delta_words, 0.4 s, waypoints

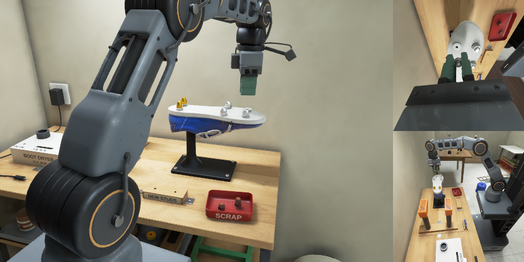R 136 211 788, -1 100 -1, -6 -1 -100, 15. Base. Camera 1203, 0 39 92, 100 1 0

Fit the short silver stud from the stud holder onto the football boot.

R right 5 down 21 away 2 ccw 2 close 15 B500500500
